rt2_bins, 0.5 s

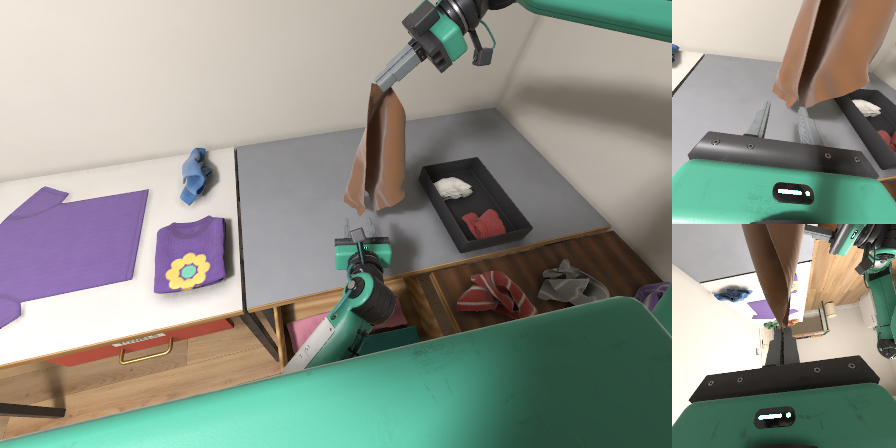R 588 -202 1248, -2 75 -66, -100 -3 -1, 2. L 497 -148 967, 95 -16 -27, -17 -99 0, 40. Base. Head -12 54. Camera 126 -18 1507, 57 -12 -81, -21 -98 0

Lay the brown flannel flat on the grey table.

0 128 128 128 128 128 128 248 137 119 126 128 128 128 162 128 128 128 128 128
